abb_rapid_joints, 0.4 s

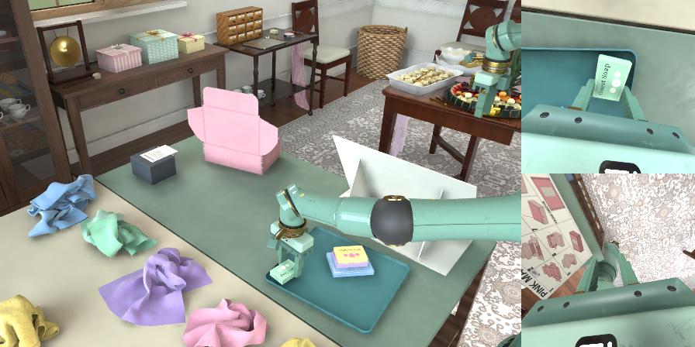R joints 145 34 -114 104 159 -106 94, 451 -160 1125, -1 -1 -100, 0 -100 1, 34. L joints 96 52 -110 60 123 -80 121, 570 468 811, 0 0 -100, 100 3 0, 47. Torso joints 267. Base. Camera -50 1092 1625, 66 -55 -52, -64 -77 1
T_ROB_R: MoveAbsJ [145.5,34.4,-113.8,103.7,159.1,-105.8,94.0], vmax, fine, tool0;
T_ROB_R: g_MoveTo 34.2;
T_ROB_L: MoveAbsJ [96.0,52.0,-110.3,60.0,122.9,-80.1,120.8], vmax, fine, tool0;
T_ROB_L: g_MoveTo 46.9;
Set_torso [267.4];
Set_base [0.0,0.0,0.0];

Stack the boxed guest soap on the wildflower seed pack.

T_ROB_L: MoveAbsJ [104.4,57.1,-109.7,72.7,123.3,-88.8,127.1], vmax, fine, tool0;
T_ROB_L: g_MoveTo 36.9;
Set_base [0.1,0.2,0.0];
